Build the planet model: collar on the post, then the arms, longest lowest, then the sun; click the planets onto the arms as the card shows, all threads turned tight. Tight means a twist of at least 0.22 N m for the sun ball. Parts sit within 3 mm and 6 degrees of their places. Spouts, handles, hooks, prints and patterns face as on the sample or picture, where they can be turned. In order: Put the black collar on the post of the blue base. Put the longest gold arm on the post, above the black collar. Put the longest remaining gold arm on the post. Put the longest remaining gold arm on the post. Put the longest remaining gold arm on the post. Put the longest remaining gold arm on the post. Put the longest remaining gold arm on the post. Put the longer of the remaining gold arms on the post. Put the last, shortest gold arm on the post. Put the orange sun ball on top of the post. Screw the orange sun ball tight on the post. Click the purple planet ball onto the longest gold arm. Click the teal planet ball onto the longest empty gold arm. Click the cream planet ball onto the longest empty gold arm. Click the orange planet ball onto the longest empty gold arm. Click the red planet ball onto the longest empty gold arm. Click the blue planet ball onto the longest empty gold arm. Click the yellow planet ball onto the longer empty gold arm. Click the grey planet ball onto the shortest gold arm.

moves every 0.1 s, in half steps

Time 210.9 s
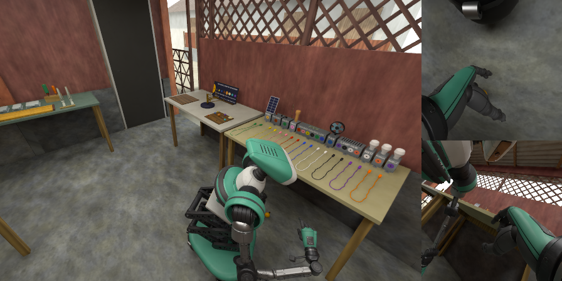C532 R626746413511540591503409540036t515511624i515582625m506543575r490540566l479539559e541761361 L611881549512573567512432572096t515512623i524394624m507393625r490460566l479461560e593748548

L523506519507538498500
L522506520506540499500
L525506520506540499500
L523506519505538497500
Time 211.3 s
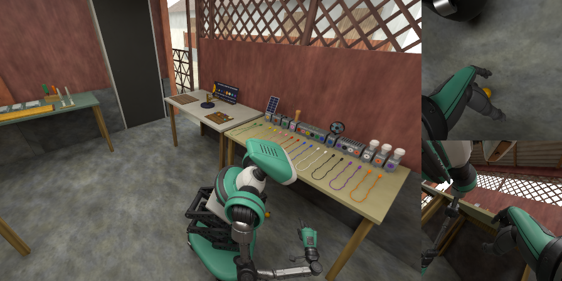C532 R626746413511540591503409540036t515511624i515582625m506543575r490540566l479539559e541761361 L617882553532570564531428563096t515512623i524394624m507393625r490460566l479461560e595749546

L523506519505536497500
L520506519504536498500
L517506517504530498500
L511504512504522498500
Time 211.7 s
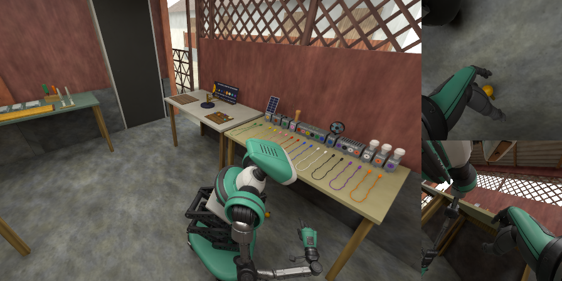C532 R626746413511540591503409540036t515511624i515582625m506543575r490540566l479539559e541761361 L622884556548567557543426551096t515512623i524394624m507393625r490460566l479461560e596751544

L506502505503512500500
hold
hold
hold
hold
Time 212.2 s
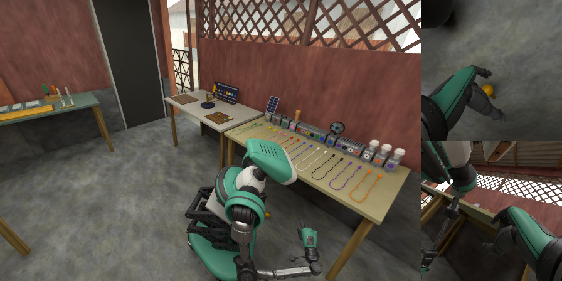C532 R626746413511540591503409540036t515511624i515582625m506543575r490540566l479539559e541761361 L623884557551566555546425548096t515512623i524394624m507393625r490460566l479461560e596751543

hold
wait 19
L503498500e485504503
Le472506503
Le466508501
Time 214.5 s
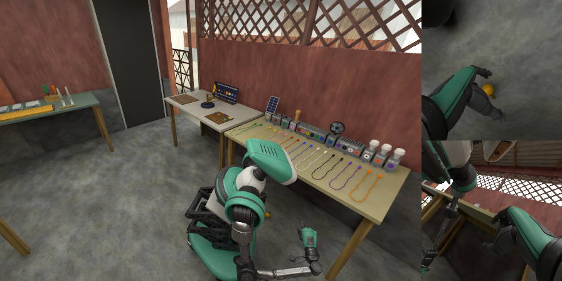C532 R626746413511540591503409540036t515511624i515582625m506543575r490540566l479539559e541761361 L623884557551566555546425548096t515512623i524394624m507393625r490460566l479461560e593752544

Le466510498
L502500501e464512494
L503500500e462512493
Le464512491
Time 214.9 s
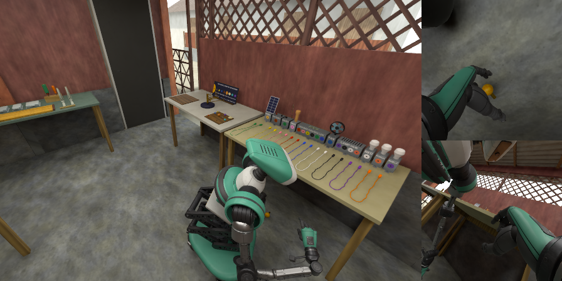C532 R626746413511540591503409540036t515511624i515582625m506543575r490540566l479539559e541761361 L623884557550567555546425548096t515512623i524394624m507393625r490460566l479461560e586754543

L501500498500502497500e464514487
L502498501e463514483
L502498501e464516478
Le465518474
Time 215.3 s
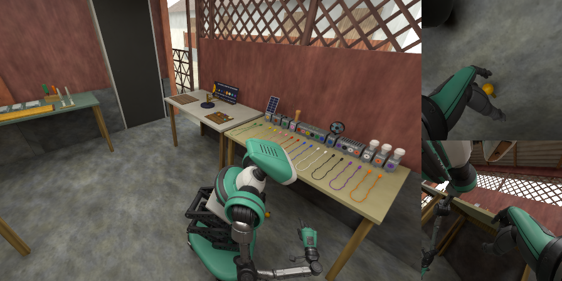C532 R626746413511540591503409540036t515511624i515582625m506543575r490540566l479539559e541761361 L623884557551567554546425548096t515512623i524394624m507393625r490460566l479461560e579757540

L502500501e467518471
Le470518468
L502498501501500498500e472520464
L503498503e474520459
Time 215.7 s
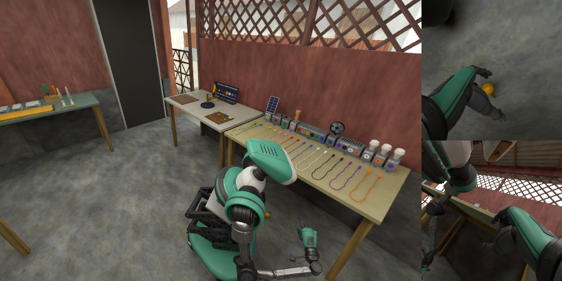C532 R626746413511540591503409540036t515511624i515582625m506543575r490540566l479539559e541761361 L623884557551567554546426548096t515512623i524394624m507393625r490460566l479461560e572760533

Le478520457
L502498501e484520453
L502498501503500500500e488518451
L502498501e494518451
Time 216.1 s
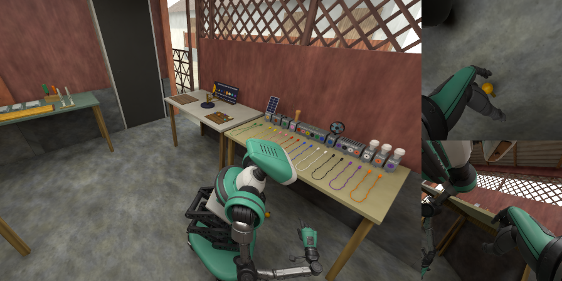C532 R626746413511540591503409540036t515511624i515582625m506543575r490540566l479539559e541761361 L623884557551567554546426548096t515512623i524394624m507393625r490460566l479461560e569764524

Le499516450
L500498503e505514450
Le506510461
L499500502
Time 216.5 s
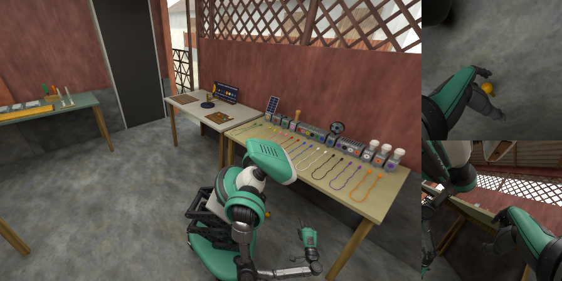C532 R626746413511541591503409540036t515511624i515582625m506543575r490540566l479539559e541761361 L623884557551567554546425548096t515512623i524394624m507393625r490460566l479461560e569767515

hold
hold
hold
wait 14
B500502499
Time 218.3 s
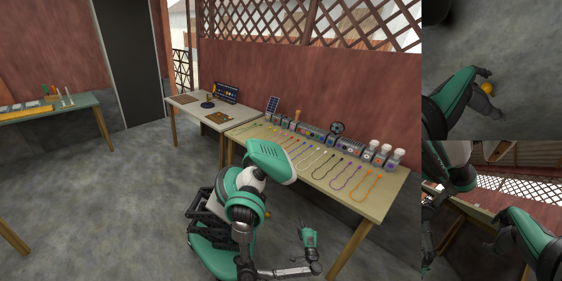C532 R626746413511540591503409540036t515511624i515582625m506543575r490540566l479539559e541761361 L623884557551566555546425548096t515512623i524394624m507393625r490460566l479461560e569767514

B502511493
B504526484
B507540475
B508548470
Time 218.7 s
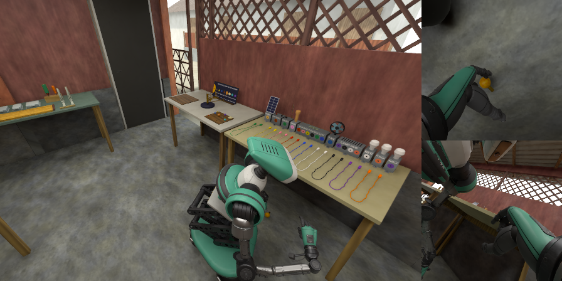C532 R628746416513540591505408540036t515511624i515582625m506543575r490540566l479539559e542761368 L629883560553566553547425546096t515512623i524394624m507393625r490460566l479461560e576767520

B508546471
B506536477
B503519488
hold
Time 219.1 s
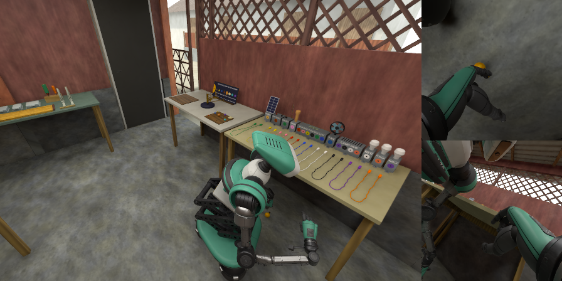C532 R634746424520541589508409540036t515511624i515582625m506543575r490540566l479539559e544761380 L646884567556567549551425543096t515512623i524394624m507393625r490460566l479461560e588767530

hold
hold
hold
hold
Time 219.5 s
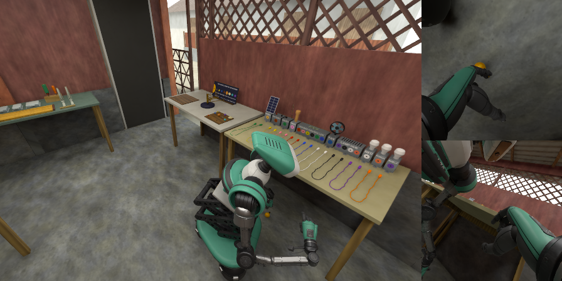C532 R633746423520540589508409540036t515511624i515582625m506543575r490540566l479539559e544761380 L646884566557566549551425543096t515512623i524394624m507393625r490460566l479461560e588767530

hold
hold
hold
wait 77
L504510485499496502500
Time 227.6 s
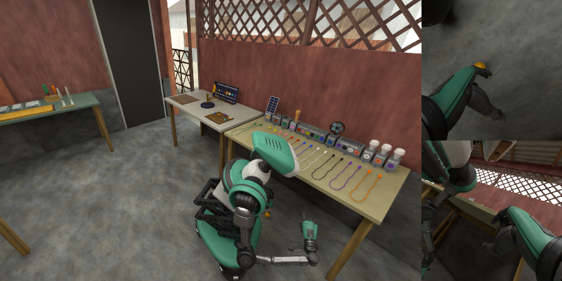C532 R634746423520540589508409540036t515511624i515582625m506543575r490540566l479539559e544761380 L646884566556566549551425543096t515512623i524394624m507393625r490460566l479461560e588767530

L508520471496492502500e527502499
L512526460495490503500e538502500
L509528466496490505500e543500501
L506526477e547500499
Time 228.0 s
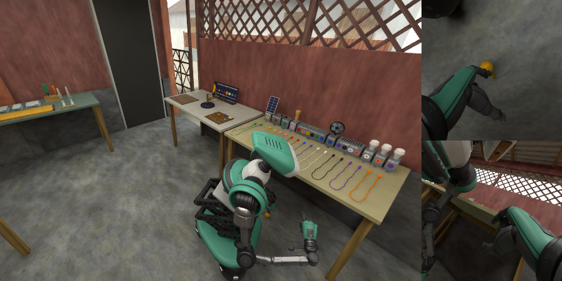C532 R633746423520540589508409540036t515511624i515582625m506543575r490540566l479539559e544761380 L648890559552569551549428548096t515512623i524394624m507393625r490460566l479461560e595768529

L502522491e543498501
L500512497
hold
L500500500
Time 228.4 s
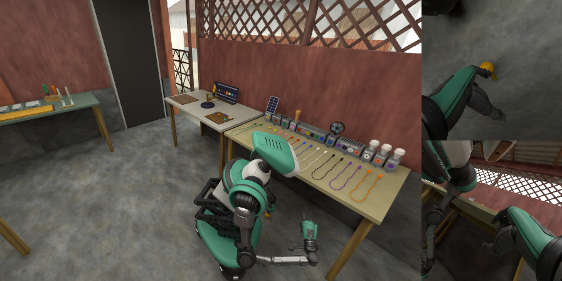C532 R634746423520541589508409540036t515511624i515582625m506543575r490540566l479539559e544761380 L648892559551569551550428548096t515512623i524394624m507393625r490460566l479461560e601767529

hold
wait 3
L500500500500498500500
hold
hold
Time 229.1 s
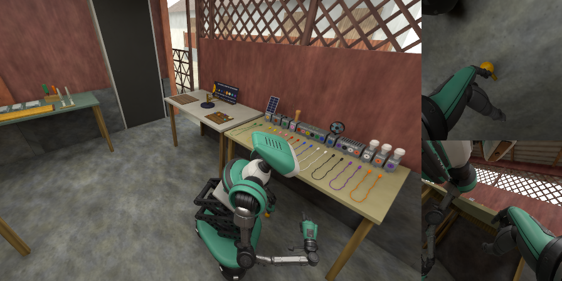C532 R634746423520540589508409540036t515511624i515582625m506543575r490540566l479539559e544761380 L648892559551569551549428549096t515512623i524394624m507393625r490460566l479461560e601767529

L500498500
hold
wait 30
L500500500
L500502500
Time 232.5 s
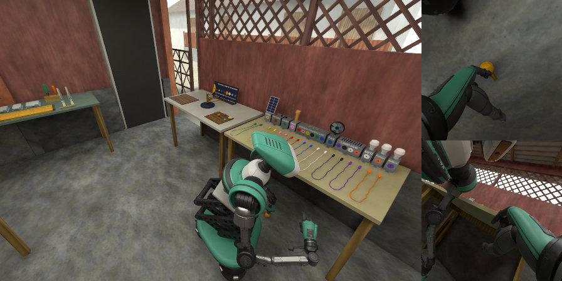C532 R634746423520540589508409540036t515511624i515582625m506543575r490540566l479539559e544761380 L648892559551569551549428549096t515512623i524394624m507393625r490460566l479461560e601767529

L500504500
hold
L498502499e506498508
L498502499e506498508
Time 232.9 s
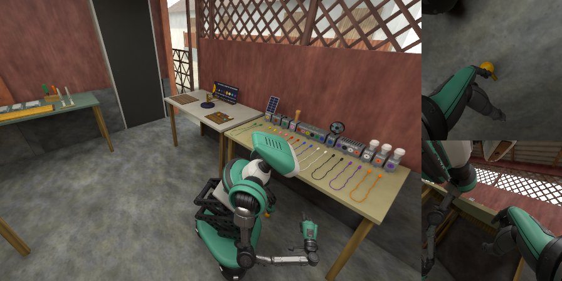C532 R634746423520540589508409540036t515511624i515582625m506543575r490540566l479539559e544761380 L648893558551569551549428549096t515512623i524394624m507393625r490460566l479461560e603767530

L499504502e507498503
Le508500499
L500498500
hold
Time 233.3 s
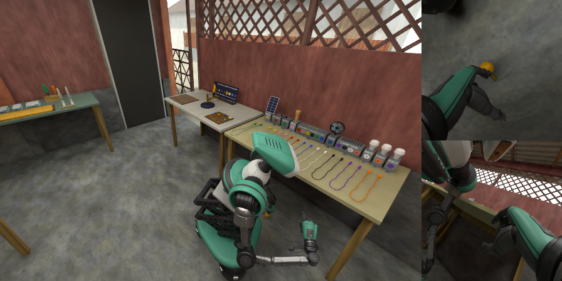C532 R634746423520540589508409540036t515511624i515582625m506543575r490540566l479539559e544761380 L648893558551569551549428549096t515512623i524394624m506394626r490460566l479461560e603767530

hold
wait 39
L497502500
L497502500500502500500
L494502498
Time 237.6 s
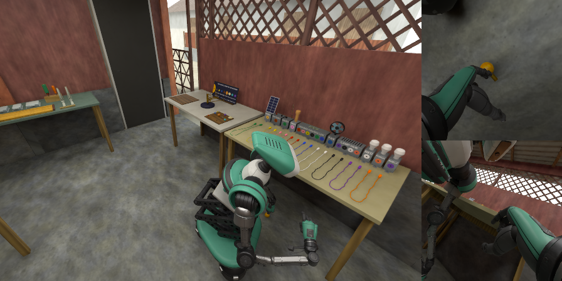C532 R634746423520540589508409540036t515511624i515582625m506543575r490540566l479539559e544761380 L647893558551569551549428549096t515512623i524395624m506394626r490460566l479461560e603767530

L492500494
L490498490
L489498488i500498499
L488498490m500497499
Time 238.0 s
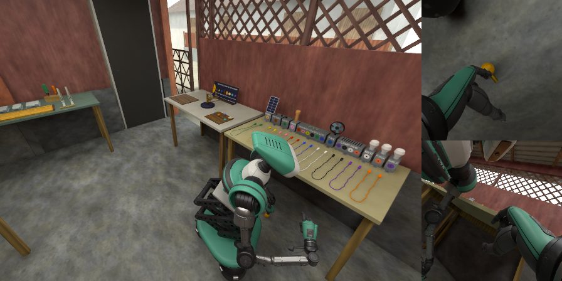C532 R633746423520540589508409540036t515511624i515582625m506543575r490540566l479539559e544761380 L646893557551569551550428548096t515512623i524396625m506396626r490460566l479461560e600767530

L489500491i500497499
L490500490i500495498m500496499
L490500490m500495499
L488500490
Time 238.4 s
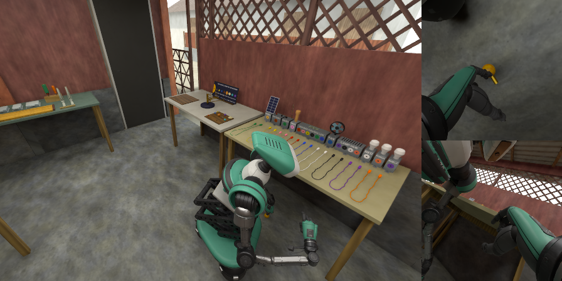C532 R633746423520540589508409540036t515511624i515582625m506543575r490540566l479539559e544761380 L644892555551569551550428548096t515512623i523397625m506395625r490460566l479461560e596768530

L489500491498500499500
L489500491i501494498m501496499
L489500488500500500500
L489502488i501493497m501495499
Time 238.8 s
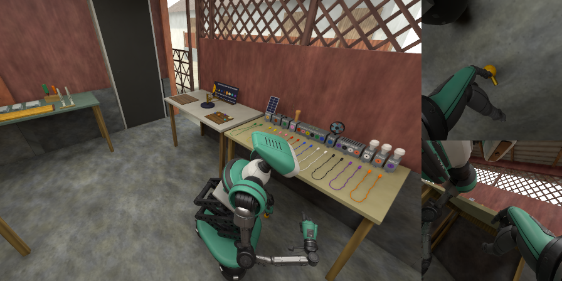C532 R633746423520540589508409540036t515511624i515582625m506543575r490540566l479539559e544761380 L642892553551569550549428549096t515512623i524397625m506394625r490460566l479461560e593768529

L489504488i500492497m501496500
L488504490i500492497
L488504490i500491496
L489506491i500491496
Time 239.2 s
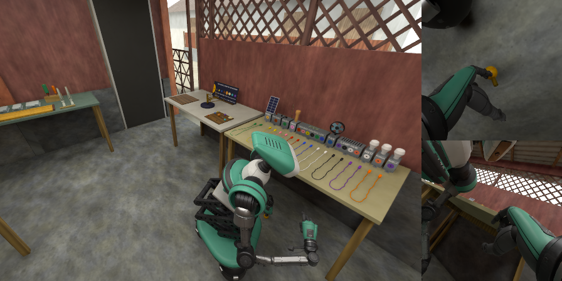C532 R633746423520540589508409540036t515511624i515582625m506543575r490540566l479539559e544761380 L640892551551570550550428549096t515512623i524395625m506394625r490460566l479461560e590768529

L489506491i500492497
hold
Lm500494499
hold
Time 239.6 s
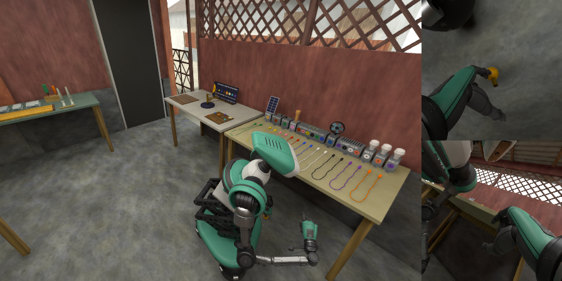C532 R633746423520540589508409540036t515511624i515582625m506543575r490540566l479539559e544761380 L639892550551570550550429549096t515512623i524389622m506394625r490460566l479461560e589768528

Li500499500m501494500
Li500501500
Li500502501
Li500503501
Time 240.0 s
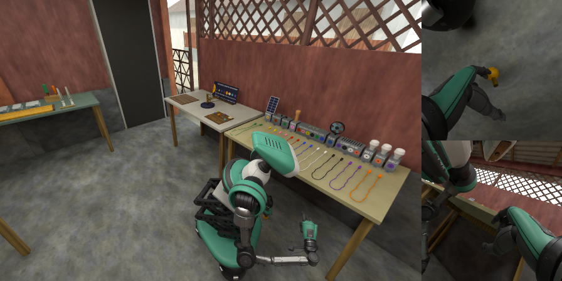C532 R633746423520540589508409540036t515511624i515582625m506543575r490540566l479539559e544761380 L639892550551570550550429549096t515512623i524389622m506394626r490460566l479461560e589768528

Li500504502
hold
Li500505502m502493499
hold
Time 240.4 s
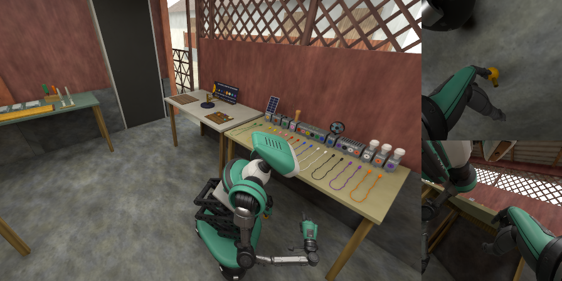C532 R633746423520540589508409540036t515511624i515582625m506543575r490540566l479539559e544761380 L639892550551570550550429549096t515512623i524391623m506395626r490460566l479461560e589768528

L496502499i499505502m502493498
L491504498i499505502m502492498
L490504497i499503501
L489504494503500500500i500499500
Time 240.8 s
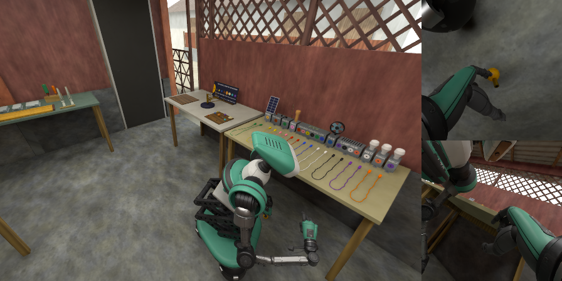C532 R633746423520540589508409540036t515511624i515582625m506543575r490540566l479539559e544761380 L638892549551570550550428549096t515512623i524396625m507394625r490460566l479461560e588768528

L488504493
L489504491
L491504492m500494499
L495504491m499503500
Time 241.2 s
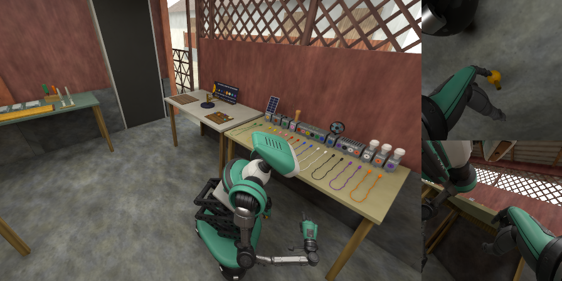C532 R634746423520540589508409540036t515511624i515582625m506543575r490540566l479539559e544761380 L636893547551569551550428549096t515512623i524395624m508387624r490460566l479461560e587768526

L492502491m499506501
L492502491
L491504492m499503501
L491504492
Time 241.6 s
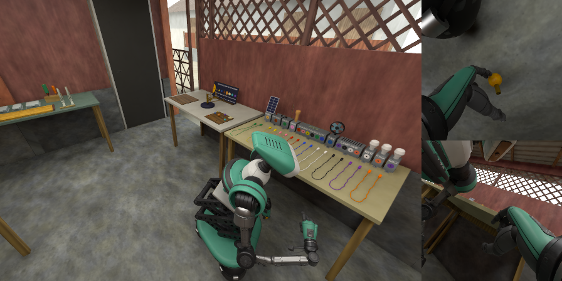C532 R634746423520540589508409540036t515511624i515582625m506543575r490540566l479539559e544761380 L634894546551569551549428548096t515512623i524394624m507393625r490460566l479461560e587768525

L491504492
L491504492
L494504492
L494504492
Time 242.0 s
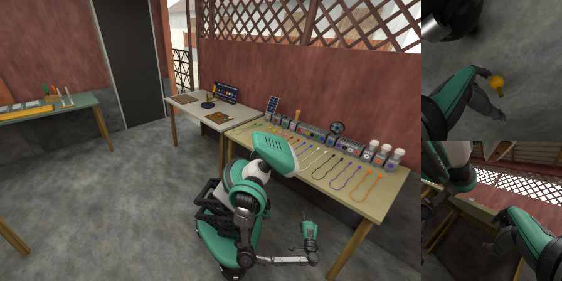C532 R634746423520540589508409540036t515511624i515582625m506543575r490540566l479539559e544761380 L632894544551569551549428548096t515512623i524394624m506394625r490460566l479461560e586768524

L492504494
L492504494
L495502496
hold
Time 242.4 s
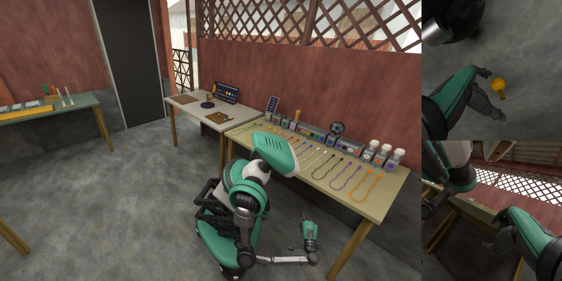C532 R634746423520540589508409540036t515511624i515582625m506543575r490540566l479539559e544761380 L631895543551569551549428548096t515512623i524394624m506394625r490460566l479461560e586768523

hold
hold
hold
L500500500
hold
L500500500
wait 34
L506490505
L511480512
L513478516
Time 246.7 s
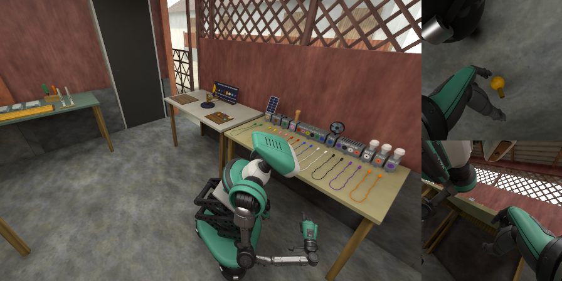C532 R634746423520540589508409540036t515511624i515582625m506543575r490540566l479539559e544761380 L632894544551569551550428548096t515512623i524394624m506394625r490460566l479461560e585768525

L516480515
L519486518
L519492521
L521498522e521496525
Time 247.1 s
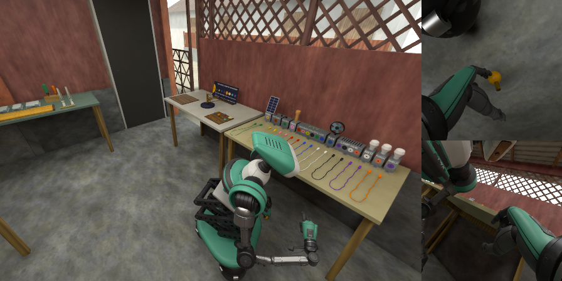C532 R634746423520540589508409540036t515511624i515582625m506543575r490540566l479539559e544761380 L636891548551569551549428548096t515512623i524394624m506394625r490460566l479461560e584767527

L521500522e527496530
L518500520e525496523
L513502516e520498511
hold
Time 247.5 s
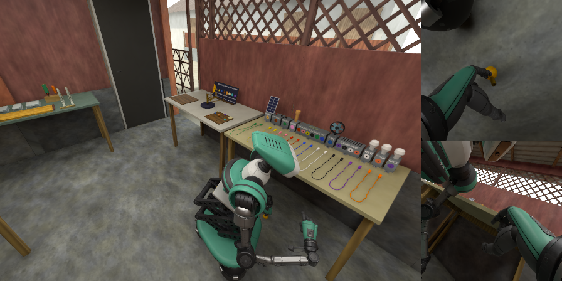C532 R634746423520540589508409540036t515511624i515582625m506543575r490540566l479539559e544761380 L639891552551569551549428548096t515512623i524394624m506394625r490460566l479461560e589767532

L502500504
hold
hold
L500500500
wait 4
L500500500
L500502500
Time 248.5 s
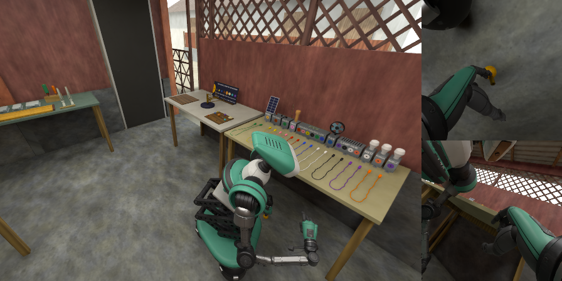C532 R634746423520540589508409540036t515511624i515582625m506543575r490540566l479539559e544761380 L639891552551569551549428548096t515512623i524395624m506394625r490460566l479461560e590767532

L500504500
hold
L500498500
Li500498499
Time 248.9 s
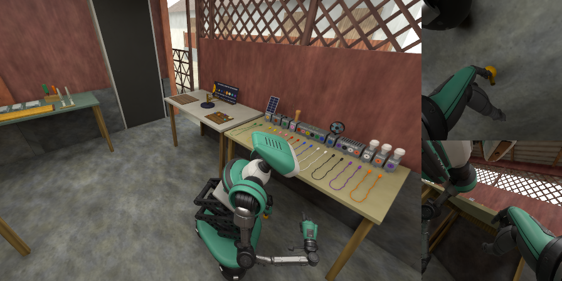C532 R634746423520540589508409540036t515511624i515582625m506543575r490540566l479539559e544761380 L639891552551569551550428548096t515512623i524395625m506394626r490460566l479461560e590767532

hold
hold
hold
hold
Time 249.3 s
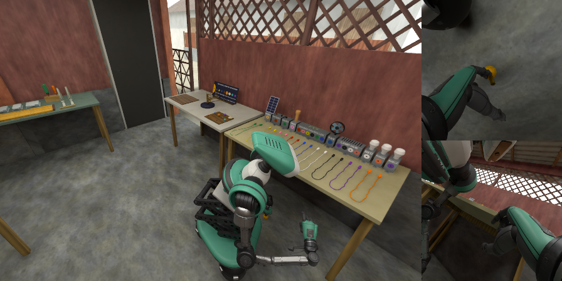C532 R634746423520540589508409540036t515511624i515582625m506543575r490540566l479539559e544761380 L639891552551569551549428548096t515512623i524394624m506394626r490460566l479461560e590767532

L500500500
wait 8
Li500501500
Li500502501
Li500503501
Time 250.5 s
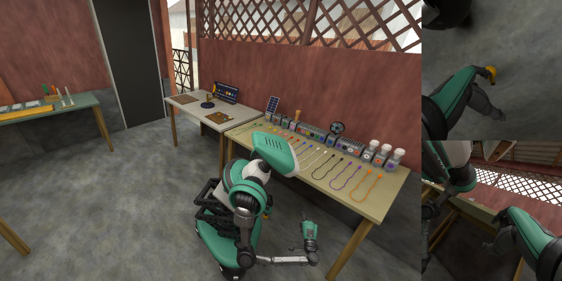C532 R634746423520540589508409540036t515511624i515582625m506543575r490540566l479539559e544761380 L639891552551569551549428548096t515512623i524395624m506394626r490460566l479461560e590767532

Li500500501
Li500499500
Li500498499
hold
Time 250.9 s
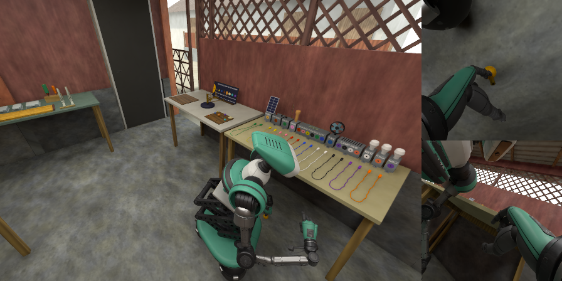C532 R634746423520540589508409540036t515511624i515582625m506543575r490540566l479539559e544761380 L639891552551569551549428548096t515512623i524395624m506394626r490460566l479461560e590767532

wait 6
Lm501499499
hold
Lm500499500
L501502498
L501506498
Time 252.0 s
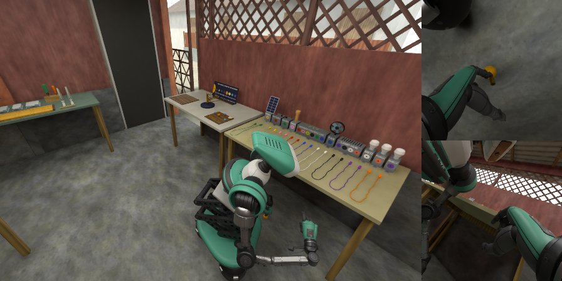C532 R634746423520540589508409540036t515511624i515582625m506543575r490540566l479539559e544761380 L640891552551569551549428548096t515512623i523399626m507394625r490460566l479461560e590767532

L498506496
L494506495
L491506492i501494498
L492504494i501493497m500494499
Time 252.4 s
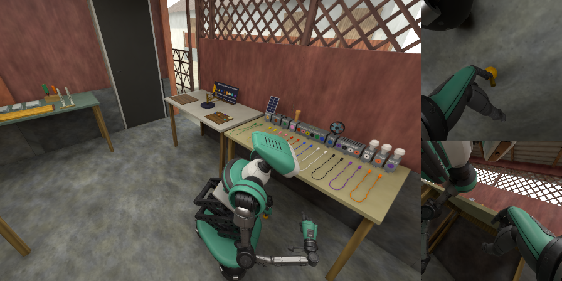C532 R633746423520540589508409540036t515511624i515582625m506543575r490540566l479539559e544761380 L639892551551569551550428549096t515512623i523400626m506398626r490460566l479461560e591767531

L491504492i501491497
L488504493i501489496m500492499
L489506491i501488496m499491499
L489508491i501488495m499491498
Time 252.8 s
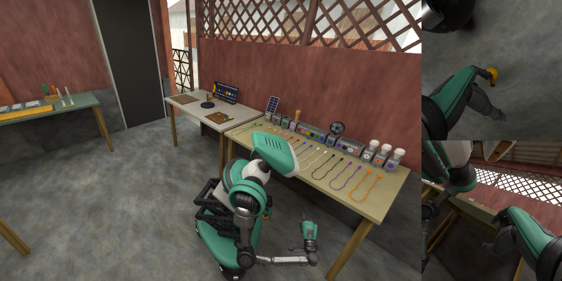C532 R633746423520540589508409540036t515511624i515582625m506543575r490540566l479539559e544761380 L638892549551569551550428548096t515512623i524400626m506398626r490460566l479461560e589767531

L488508493i501487495m499490498
L488510493i501486495m500489498
L489510494i501487495m500489498
L490510497i501488495m500490499
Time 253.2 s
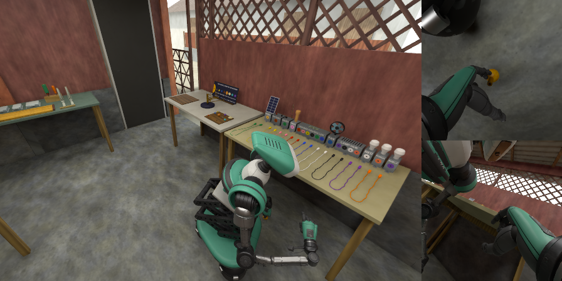C532 R633746423520540589508409540036t515511624i515582625m506543575r490540566l479539559e544761380 L636892547551570550550429549096t515512623i524391623m506396624r490460566l479461560e587767530

L493508499i500503501
L493506499i500506502m501489499
L497506500i500505502m501489500
hold
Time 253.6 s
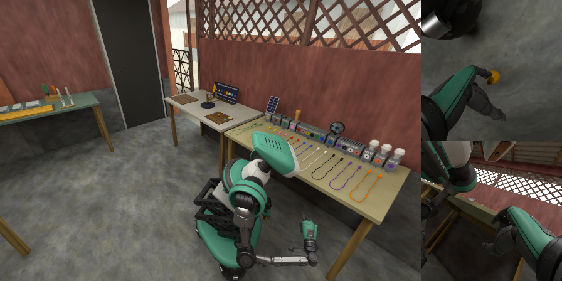C532 R633746423520540589508409540036t515511624i515582625m506543575r490540566l479539559e544761380 L634893546551570550550429549096t515512623i524396625m506395624r490460566l479461560e587767530

Li500498499
hold
Lm500488499
hold
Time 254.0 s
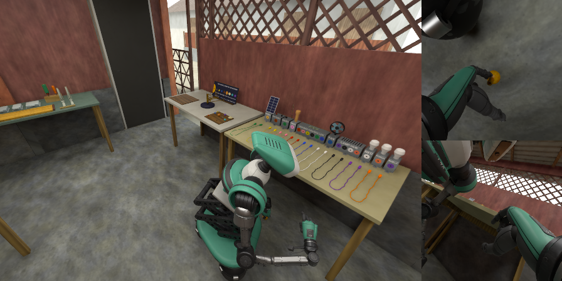C532 R633746423520540589508409540036t515511624i515582625m506543575r490540566l479539559e544761380 L634893546551570550550429549096t515512623i523398625m507395625r490460566l479461560e586767530

Lm499487499
Lm499487498
Lm499486498
Lm499486497
hold
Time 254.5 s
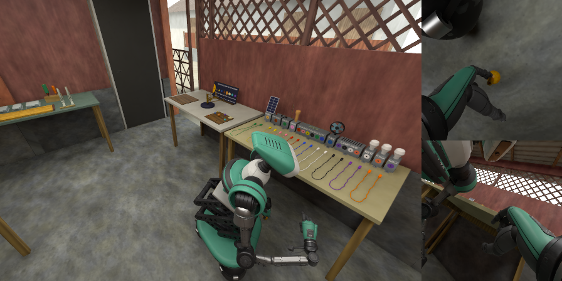C532 R633746423520540589508409540036t515511624i515582625m506543575r490540566l479539559e544761380 L634893546551571550550429549096t515512623i523398626m506395626r490460566l479461560e586767530

Lm499485497
hold
hold
hold
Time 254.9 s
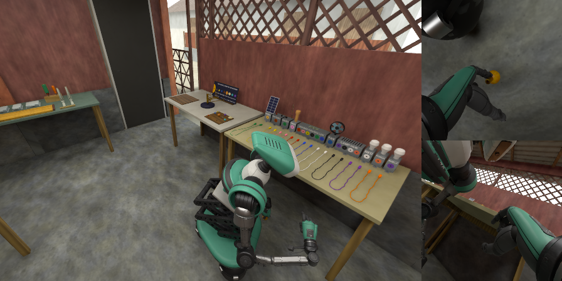C532 R633746423520540589508409540036t515511624i515582625m506543575r490540566l479539559e544761380 L634893545550571550550429550096t515512623i523398626m506392625r490460566l479461560e586767530

Lm500488498
Lm500489498
Li500495498
Li500494498
